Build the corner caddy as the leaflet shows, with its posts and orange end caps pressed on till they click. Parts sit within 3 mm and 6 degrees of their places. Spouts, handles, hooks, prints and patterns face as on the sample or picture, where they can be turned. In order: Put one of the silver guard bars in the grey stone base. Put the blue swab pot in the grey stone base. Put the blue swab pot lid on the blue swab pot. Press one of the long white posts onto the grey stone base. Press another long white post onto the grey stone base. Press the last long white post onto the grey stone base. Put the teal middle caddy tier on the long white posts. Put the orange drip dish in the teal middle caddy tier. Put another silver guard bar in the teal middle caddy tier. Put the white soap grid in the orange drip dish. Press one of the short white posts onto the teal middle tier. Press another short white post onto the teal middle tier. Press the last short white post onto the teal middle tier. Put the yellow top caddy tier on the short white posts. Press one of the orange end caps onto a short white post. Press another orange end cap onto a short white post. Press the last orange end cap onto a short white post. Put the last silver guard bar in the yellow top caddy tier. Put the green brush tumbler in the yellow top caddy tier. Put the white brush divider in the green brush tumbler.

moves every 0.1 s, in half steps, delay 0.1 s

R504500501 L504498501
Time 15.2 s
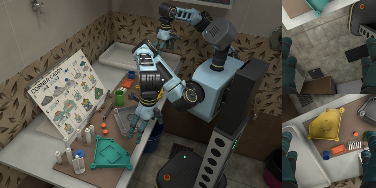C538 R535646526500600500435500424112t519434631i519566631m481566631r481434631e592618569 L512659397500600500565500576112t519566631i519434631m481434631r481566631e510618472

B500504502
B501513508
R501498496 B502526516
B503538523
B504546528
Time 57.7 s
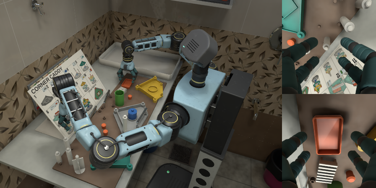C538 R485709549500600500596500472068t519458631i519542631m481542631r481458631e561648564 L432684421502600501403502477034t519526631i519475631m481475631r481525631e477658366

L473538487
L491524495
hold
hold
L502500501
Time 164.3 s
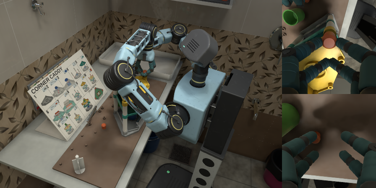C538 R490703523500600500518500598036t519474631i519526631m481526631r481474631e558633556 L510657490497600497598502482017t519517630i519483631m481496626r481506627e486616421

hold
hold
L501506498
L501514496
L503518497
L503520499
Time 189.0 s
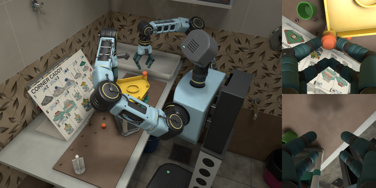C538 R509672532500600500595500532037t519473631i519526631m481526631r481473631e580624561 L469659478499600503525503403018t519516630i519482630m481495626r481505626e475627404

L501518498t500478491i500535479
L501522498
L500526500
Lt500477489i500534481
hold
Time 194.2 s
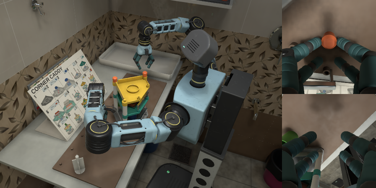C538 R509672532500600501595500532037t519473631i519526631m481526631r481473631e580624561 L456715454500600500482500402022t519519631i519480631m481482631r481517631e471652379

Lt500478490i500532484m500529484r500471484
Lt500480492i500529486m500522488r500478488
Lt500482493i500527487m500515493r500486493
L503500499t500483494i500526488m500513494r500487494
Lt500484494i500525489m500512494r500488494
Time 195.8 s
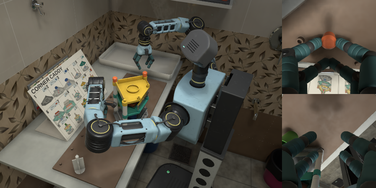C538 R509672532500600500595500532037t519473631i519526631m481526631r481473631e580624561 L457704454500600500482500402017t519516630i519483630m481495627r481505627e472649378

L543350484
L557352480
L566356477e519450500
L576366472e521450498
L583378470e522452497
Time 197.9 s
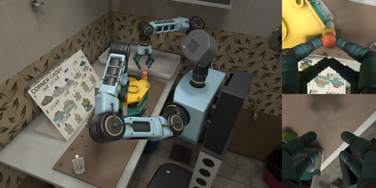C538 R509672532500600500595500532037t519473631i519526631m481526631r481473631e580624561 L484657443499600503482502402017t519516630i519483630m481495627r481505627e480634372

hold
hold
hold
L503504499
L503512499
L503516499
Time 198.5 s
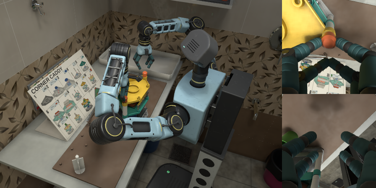C538 R509672532500600500595500532037t519473631i519526631m481526631r481473631e580624561 L484659443498600503482502402017t519516630i519483630m481495627r481505627e480634372

L502520501
L500524500
L500526500t500477489i500534481
hold
L501524498
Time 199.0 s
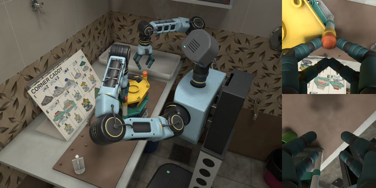C538 R510672532500600500595500532037t519473631i519526631m481526631r481473631e580624561 L484660443499600503482503402017t519516629i519483630m481495627r481505627e480635372

hold
hold
L500510500
L500502500t500483493i500527487m500516490r500483490
L500498500t500494498i500510497m500506497r500494497
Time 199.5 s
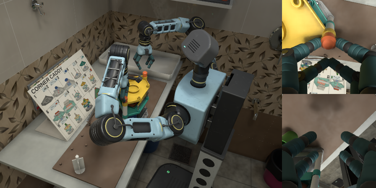C538 R509672532500600500595500532037t519473631i519526631m481526631r481473631e580624561 L484660443500600503482503402017t519516629i519482630m481495627r481505627e480635372

L503498499t500501500i500499500m500499500r500501500
L503498499t500503500i500497500m500497500r500503500
L503496499t500504500i500495500m500495500r500505500
L503490499t500509500i500492500m500486502r500514502
L500482500500498500500t500508501i500492500m500485503r500516503
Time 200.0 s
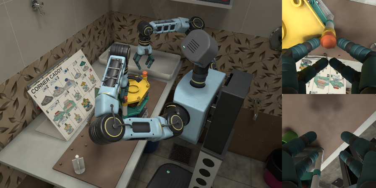C538 R509672532500600500595500532037t519473631i519526631m481526631r481473631e580624561 L484659443499600503482502402025t519520629i519478630m481491627r481509627e480635372

L494474506500490500500t500505501i500497501m500486503r500514503
L483472513500478500500t500501501m500491502r500509502e501480515
L465482523500460500500e499480523
L450498532501444498500t500497501i500504500m500503501r500497501e494484525
L435528540501430498500t500496501i500505500m500503501r500497501
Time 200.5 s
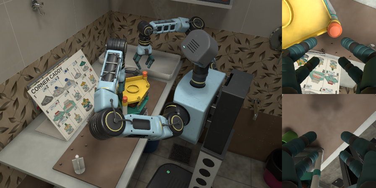C538 R509672532500600501595500532037t519473631i519526631m481526631r481473631e580624561 L480654446499600502498502400036t519526631i519474631m481475630r481524630e480632375

L425554543501420498500t500496500r500496500
L422576546500414500500m500503500
L420586548500412500500t500492498i500511497m500512497r500488497
L422594548500414500500t500498499i500503499m500504499r500497499e479514539
L424602547500416500500t500494498i500509497m500509497r500490497e480516542
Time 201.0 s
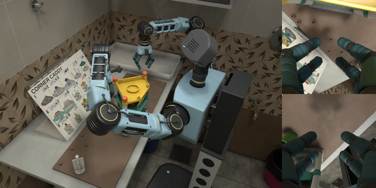C538 R509672532500600501595500532037t519473631i519526631m481526631r481473631e580624561 L463668456500600501557501418021t519519630i519482630m481483630r481517630e476633382

L427610544499418502500t500503501i500496501m500495501r500505501
L430614543499422502500i500496502r500505502
L437612539501430503500
L448606532501440503500
L461586523501456503500e486526531
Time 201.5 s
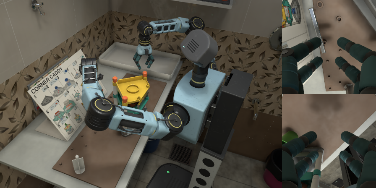C538 R509672532500600501595500532037t519473631i519526631m481526631r481473631e580624561 L447692466501600499593499463024t519520631i519480631m481481630r481519631e471638392

L477562514501470503500r500501500e490516524
L489534507
hold
L500504500
hold
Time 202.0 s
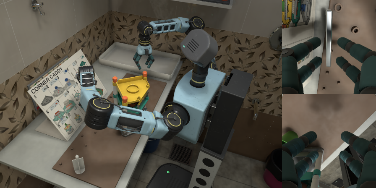C538 R509672532500600501595500532037t519473631i519526631m481526631r481473631e580624561 L443702469500600500598500480025t519521631i519480631m481480631r481520631e469641397

hold
L503514499
L503530499
L503538499
L502536501t500495500i500506500m500505500r500495500
L502526501t500490500m500509500
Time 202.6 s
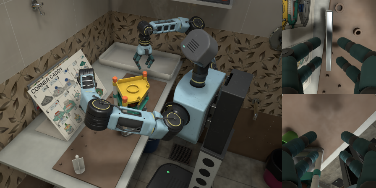C538 R509672532500600500595500532037t519473631i519526631m481526631r481473631e580624561 L443707469500600500598500480025t519521631i519480631m481480631r481520631e469643397

L503518499t500495500m500504500r500495500
Lt500495500i500506500m500504500r500495500
Lt500497500i500505500m500503500r500495500
Lt500495498i500507497m500506498r500493497
Lt500488495i500518491m500518492r500483492
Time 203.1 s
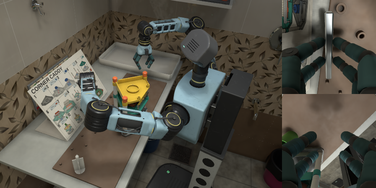C538 R509672532500600500595500532037t519473631i519526631m481526631r481473631e580624561 L443711469500600500598500480010t519513631i519487631m481486631r481514631e468645397

Lt500483491i500526485m500525486r500475486
Lt500486493i500522488m500521489r500480489
L502492501t500487494i500521489m500520490r500481490
L502480501
L504456499t500487494i500522489r500480490
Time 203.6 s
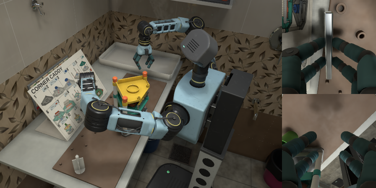C538 R509672532500600500595500532037t519473631i519526631m481526631r481473631e580624561 L443710469500600500598500480006t519511630i519489630m481489630r481511630e468645397

L509432499
L518404497e513460498
L526382498500502500500
L536366499
L543360497498504499500
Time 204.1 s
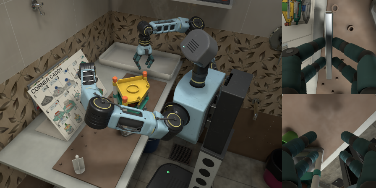C538 R509672532500600500595500532037t519473631i519526631m481526631r481473631e580624561 L445695469499600500598501480006t519511630i519489630m481489630r481511630e470639396

L547358496498504499500e523448507
R501498498 L549356497498504499500e525446512
R495494490500498500500 L551356497500504500500e528444517
R486490479499494502500 L554360496501506498500e529446520
R472480457499488502500 L563372495501506498500i500522488m500521489
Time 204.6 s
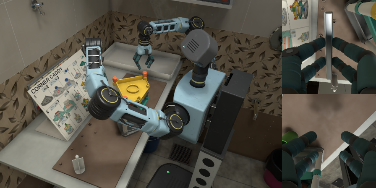C538 R509672532500600500595500533037t519473631i519526631m481526631r481473631e579623561 L454663468499600500597501477006t519511630i519489630m481489630r481511630e476627396

R457470438500482500500 L575388495498508499500e537448514
R442460418500476500500 L597420493498508499500e540450500
R432454405500474500500 L616452491498510499500e537460489
R427450399499472502500 L631486490500512500500e528474478
R424450396499470502500 L642510491501512498500e520482477
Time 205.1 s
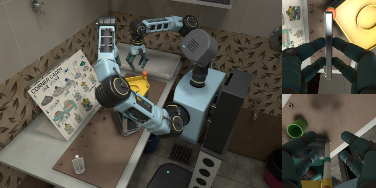C538 R498665518501600501589499545037t519473631i519526631m481526631r481473631e566619552 L472641467499600500596501471006t519511630i519489630m481489630r481511630e484616397

R424450396499470502500 L643526491501512498500e517486480
R426452397499470502500 L637536491499512497500
R435460408499474502500 L616542491499510497500
R443470421499476502500 L592546494501508498500
R459486443499484502500 L559544498
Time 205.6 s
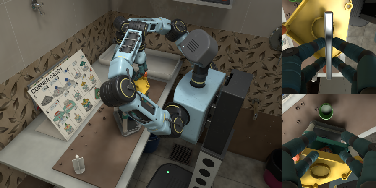C538 R482654496501600500577499564037t519473631i519526631m481526631r481473631e548617530 L502646465498600500593502463006t519511630i519489630m481489630r481511630e488612393

R474500462499488502500 L534536500501504498500
R489512482 L515524500
R497518495
R502516501
R502512501 L504500501501500498500
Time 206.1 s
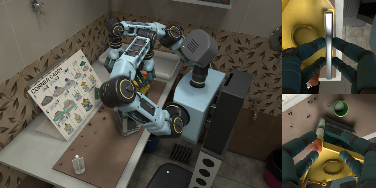C538 R475654488501600500571499570037t519473631i519526631m481526631r481473631e541620520 L509653464499600500592501460006t519511630i519489630m481489630r481511630e488613393

hold
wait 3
Rr500499501
L504500501
hold
hold
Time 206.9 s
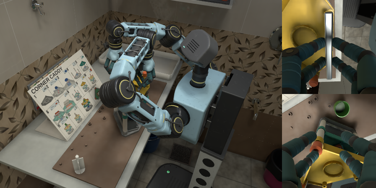C538 R475656488500600500571500570037t519473631i519526631m481526631r481474631e541620521 L509653464500600500592500460006t519511630i519489630m481489630r481511630e487613393

R504504501
L502498501
Rr500498501
hold
L504502501
L504506499
L503510499500502500500
L503514499
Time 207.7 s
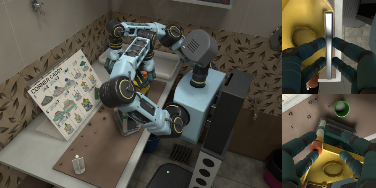C538 R475656488500600499571501570037t519473631i519526631m481526631r481473631e542620521 L510654464500600500592500460006t519511630i519489630m481489630r481511630e487613393

L503516499
L503518499
L502518501502500501500
L502518501
hold
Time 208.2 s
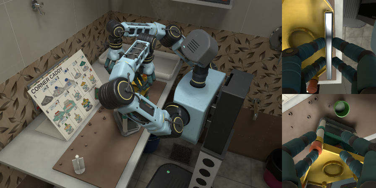C538 R475656488500600499571501570037t519473631i519526631m481526631r481473631e542620521 L510658464500600501591501459006t519511630i519489630m481489630r481511630e486614392

hold
L502504501
Rr500499501
hold
R502502501 Lt500490496i500517492m500517492r500485494
R502498501 L502502501t500496499i500506498m500506498r500495498
R503492503r500499501 L502498501t500501500i500499500m500499500r500501500
R504488514502498501500r500499501 Lt500503500i500497500m500497500r500503500
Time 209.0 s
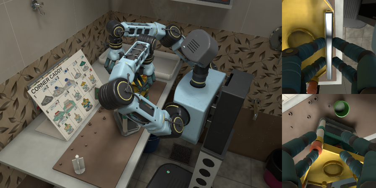C538 R475655488500600500571500570037t519473631i519526631m481526631r481473631e541621521 L510659464500600501591501459007t519511630i519488631m481489630r481512630e486615392

R505492529502496501500 L502496501t500505500i500495500m500495500r500505500
R507512544500492500500r500501499 L504490499t500507500i500493500m500492500r500507500
R508542555500490500500t500494500i500506500m500506500r500495499 L503480499t500507500
R508576555500490500500t500491500i500509500m500509500r500492499 L491468495t500504501m500496501r500504501
R508604549500492500500e511526564 L476460488m500498501
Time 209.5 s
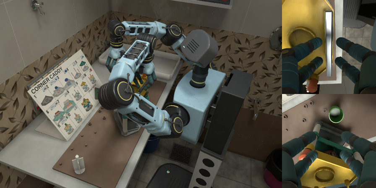C538 R476659496500600500568500574041t519471631i519528631m481528631r481471631e543621526 L509656464500600501591501459022t519519630i519481631m481481630r481519630e486614392

R508622534500494500500 L452458474
R506628521r500498500 L427462460
R505620510500498500500 L403478444497498501500
R503604505 L385496432
R504578501 L380514424497496501500e487552437
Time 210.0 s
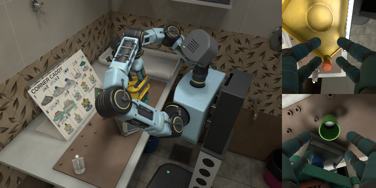C538 R477685502500600500565500576054t519465631i519535631m481535631r481465631e544628538 L495649456500600501592500460024t519520631i519480631m481480631r481520631e485618386

R502552501 L383526420e492556434
R504526499 L390540417e494562433
L398552413499498502500e497566436
R504502501 L403560408e504568434
R502500501 L412566402497496501500
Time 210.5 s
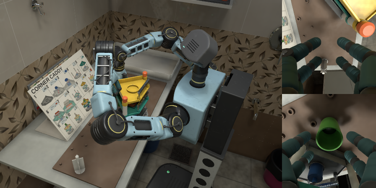C538 R477694502500600500565500576054t519465631i519535631m481535631r481465631e543632540 L469657439501600502592500461024t519520631i519480631m481480631r481520631e482632371

L420568397
L427570393
L437568388497498503500
L445568382
L453568378497496503500
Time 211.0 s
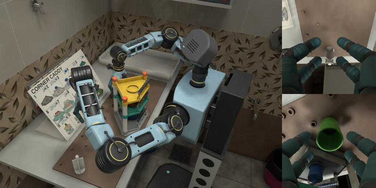C538 R477694502500600500565500576054t519465631i519535631m481535631r481465631e543632540 L451672415501600501593500463024t519520631i519480631m481480631r481520631e487647357

L457568377
L465564386
L473560401497498501500
L481548427
L489536450
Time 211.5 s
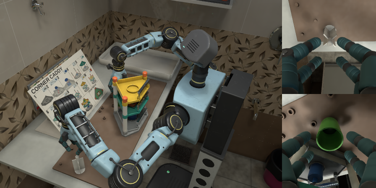C538 R477694502500600500565500576054t519465631i519535631m481535631r481465631e543632540 L443686391500600501594500465024t519520631i519480631m481480631r481520631e497661347

L495520475
L501508490
hold
hold
hold
hold
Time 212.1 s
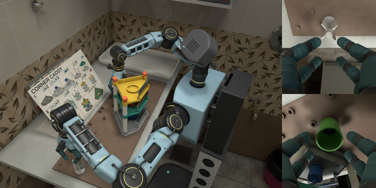C538 R477694502500600500565500576054t519465631i519535631m481535631r481465631e543632541 L441690386500600500594500465024t519520631i519480631m481480631r481520631e499663345

hold
R505498504
hold
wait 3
R502512501
R504526499
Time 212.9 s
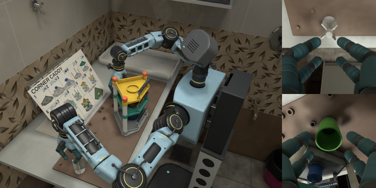C538 R477694502500600500565500576054t519465631i519535631m481535631r481465631e543632541 L441690386500600500594500465024t519520631i519480631m481480631r481520631e499663345

R504536499
R504536501t500506500i500495500m500495500r500505500
R502526501t500510500
R502518501t500505500m500495500r500505500
Rt500505500i500495500m500495500r500505500
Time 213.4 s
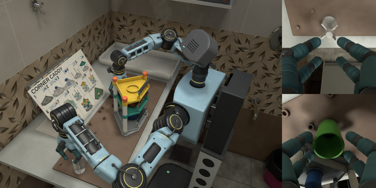C538 R477701502500600500565500576047t519469631i519532631m481533631r481468631e542635541 L441690386500600500594500465024t519520631i519480631m481480631r481520631e499663345

Rt500503500i500495500m500495500r500505500
R504500501m500495500r500505500
Ri500497500
Rt500507498i500490497m500489497r500511497
R502498501t500510497i500485496m500485496r500515496
R502492501t500509498i500487497m500487497r500513497
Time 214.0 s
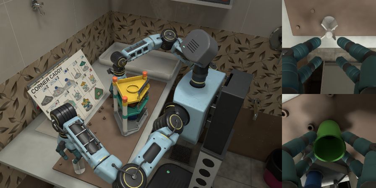C538 R477702502500600500565500576036t519474631i519527630m481527631r481474631e542635542 L441690386500600500594500465024t519520631i519480631m481480631r481520631e499663345

R504480501t499507498i500489497m500489497r500511497
R504456501t499506499i500490498m500490498r500509498
R504430501i500491498m500491498
R502398501t500505499r500508498e512462483
R502374501i500492498m500491498e512454475
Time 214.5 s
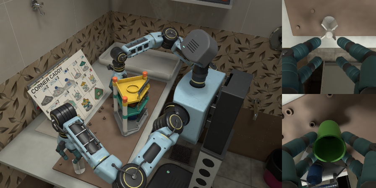C538 R477693502500600500565500576036t519475631i519526630m481526631r481474631e543633541 L441690386500600500594500465024t519520631i519480631m481480631r481520631e499663345

R503356497i500491498
R506350494t500507499i500490498m500490498r500510498
R512348487t500507498i500488497m500488497r500511497
R517350478t500508498r500512497
R526356466r500511497
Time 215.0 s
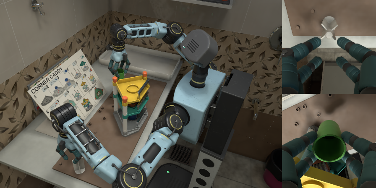C538 R478662501500600500565500576035t519475631i519526630m481526631r481474631e546623535 L441690386500600500594500465024t519520631i519480631m481480631r481520631e499663345

R534364452t499507498
R545388432
R555416419i500489497m500489497r500510497
R564458405e521468461
R568496398
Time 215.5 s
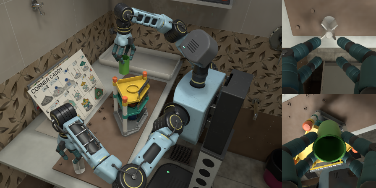C538 R486636487500600500565500576035t519475630i519526630m481526631r481475631e547614521 L441690386500600500594500465024t519520631i519480631m481480631r481520631e499663345

R561528408i500488497m500487497r500511497
R551546426
R534548454t500508498i500487497m500487496r500512497
R520542477
R509526490
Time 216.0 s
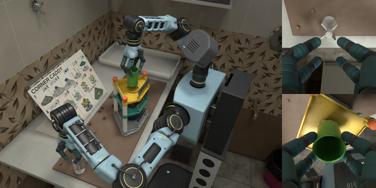C538 R496643471500600501565499576035t519475630i519526630m481526631r481475631e551610519 L441690386500600500594500465024t519520631i519480631m481480631r481520631e499663345

R505512497t500506499i500490498m500490498r500510498
Rt500505499i500492498m500492498r500507498
hold
hold
R504504501r500508498
R504508501
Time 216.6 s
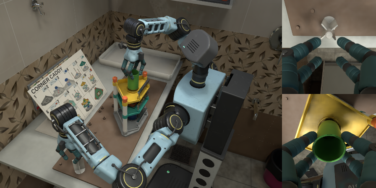C538 R497645470500600500565500576036t519475630i519526630m481526631r481474631e551610521 L441690386500600500594500465024t519520631i519480631m481480631r481520631e499663345

R504514501
R504516501
R504518501
R502518501
hold
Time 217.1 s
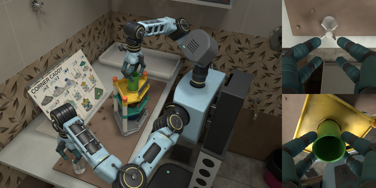C538 R497649470500600500565500576036t519475630i519526630m481526631r481474631e551611522 L441690386500600500594500465024t519520631i519480631m481480631r481520631e499663345

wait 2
Rt500504499i500493499m500493499r500507499
R504498501t500501500i500498500m500498500r500502500
R504496501t500499500i500501500m500501500r500499500
R504494501t500497500i500503500m500503500r500497500
R504488501t500495500i500505500m500505500r500495500
R504480501t500491500i500509500m500509500r500491500
